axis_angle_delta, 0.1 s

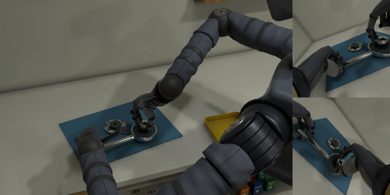R 501 22 63, 0 -1 -100, 98 -20 0, 35, tips 15 22 124, 24 72 125, 6 72 125, -10 41 62, -21 39 57. L 568 168 26, 8 -42 -90, -87 41 -26, 13, tips 14 -31 124, 20 -58 125, 4 -60 124, -13 -60 121, -28 -56 109. Base. Camera -128 863 926, 48 -65 -58, -80 -60 0

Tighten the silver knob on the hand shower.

right position: 0.0 -0.1 0.0; rotation: 0.00 0.02 1.00 27.5; gripper: 3.6; thumb: 0.0 -0.1 0.0; index: 0.0 0.0 0.0; middle: 0.0 -0.1 0.0; ring: 0.0 0.0 0.2; little: 0.1 0.0 0.2
left position: 0.1 0.1 -0.2; rotation: 0.68 0.45 0.58 0.4; gripper: 0.0; thumb: 0.2 -2.9 -1.2; index: 0.0 1.2 -0.4; middle: 0.1 1.1 -0.5; ring: 0.1 0.5 -0.2; little: 0.0 0.0 0.0
base: 0.0 0.0 0.0
